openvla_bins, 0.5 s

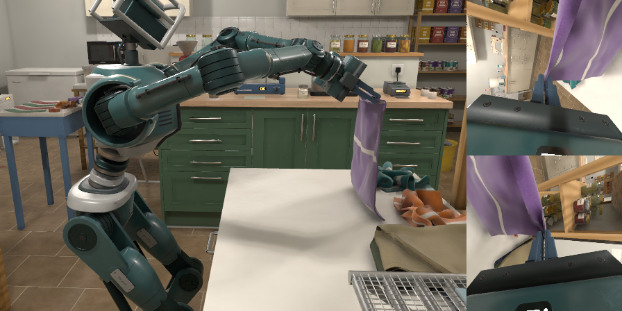R 370 -153 1118, 85 48 20, 52 -81 -26, 4. L 381 -218 1342, 85 51 11, -52 81 27, 4. Base. Camera 1312, 0 -96 -28

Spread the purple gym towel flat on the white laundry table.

89 170 142 128 125 140 0 89 170 142 129 123 141 3 128 128 128
